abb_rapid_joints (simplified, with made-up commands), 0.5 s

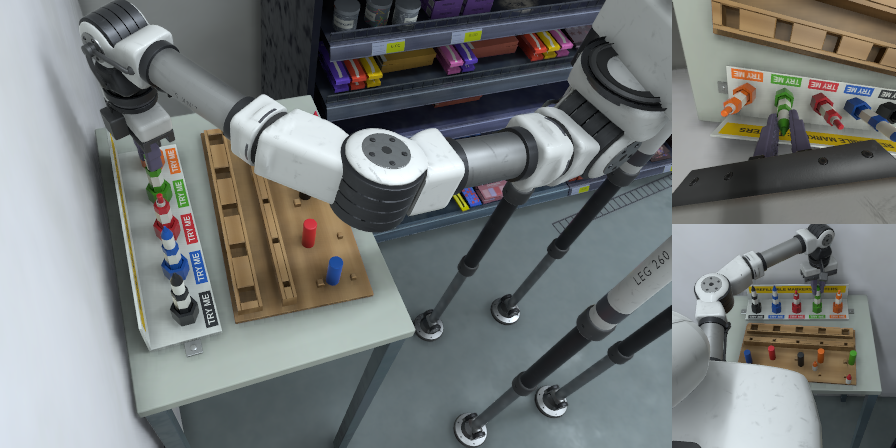R joints -15 99 92 68 81 92 103, 835 -205 112, -1 0 -100, -40 92 1, 16. Torso joints 636. Base. Camera 787 392 776, -25 -52 -82, -95 28 11
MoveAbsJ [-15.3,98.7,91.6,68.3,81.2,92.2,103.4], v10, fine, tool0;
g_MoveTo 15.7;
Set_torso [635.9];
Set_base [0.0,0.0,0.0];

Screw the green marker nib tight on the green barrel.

MoveAbsJ [-15.4,98.0,90.5,68.6,82.5,92.7,135.9], v10, fine, tool0;
g_MoveTo 8.5;
